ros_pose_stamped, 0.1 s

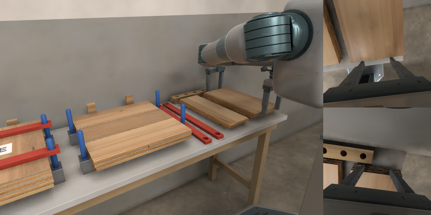R 751 -185 53, 0 0 -100, 5 -100 0, 95. L 333 -206 52, 0 0 -100, 5 -100 0, 96. Base. Camera -341 769 524, 82 -42 -39, -46 -89 -2
right_pose: {position: {x: 0.7508, y: -0.1845, z: 0.0527}, orientation: {x: 1.000, y: 0.027, z: -0.001, w: 0.001}}
right_gripper: {position: 0.0955}
left_pose: {position: {x: 0.3328, y: -0.2061, z: 0.0523}, orientation: {x: -1.000, y: -0.025, z: 0.002, w: 0.001}}
left_gripper: {position: 0.0964}
base: {forward: 0.0000, left: 0.0000, turn_left: 0.000}

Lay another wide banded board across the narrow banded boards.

right_pose: {position: {x: 0.7429, y: -0.1857, z: 0.0524}, orientation: {x: 1.000, y: 0.027, z: -0.001, w: 0.001}}
left_pose: {position: {x: 0.3405, y: -0.2057, z: 0.0514}, orientation: {x: -1.000, y: -0.025, z: 0.001, w: 0.001}}
